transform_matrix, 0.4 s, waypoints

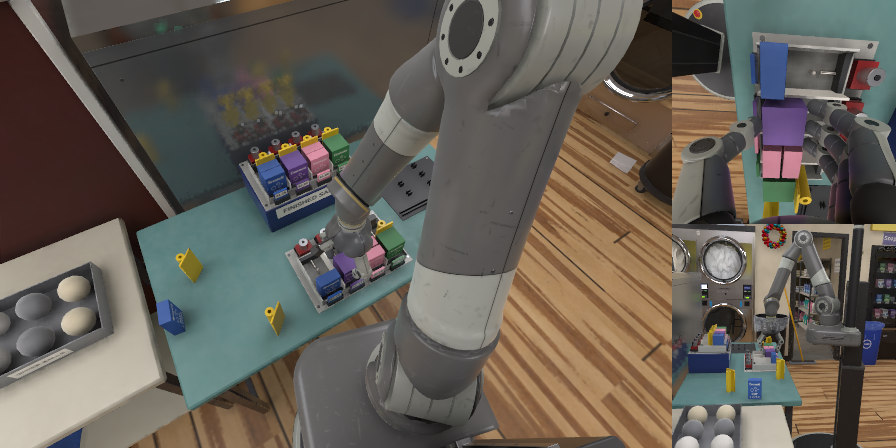R 382 10 956, 1 1 -100, 96 28 1, 56, tips 0 -41 176, 30 39 178, 0 39 178, -30 39 178. Base. Head -14 56. Camera 10 139 1704, 54 -14 -83, -25 -97 0
matrix: -0.285 0.959 0.010 0.382 0.959 0.285 0.007 0.010 0.003 0.012 -1.000 0.956; gripper: 0.056; thumb: 0.000 -0.041 0.176; index: 0.030 0.039 0.178; middle: 0.000 0.039 0.178; ring: -0.030 0.039 0.178
base: 0.000 0.000 0.000
head: -0.252 0.978

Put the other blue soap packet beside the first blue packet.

matrix: -0.285 0.959 0.012 0.382 0.959 0.285 0.007 0.015 0.003 0.013 -1.000 0.994; gripper: 0.065; thumb: 0.000 -0.046 0.176; index: 0.030 0.043 0.178; middle: 0.000 0.043 0.178; ring: -0.030 0.043 0.178
base: 0.000 0.000 -0.001
head: -0.242 0.978
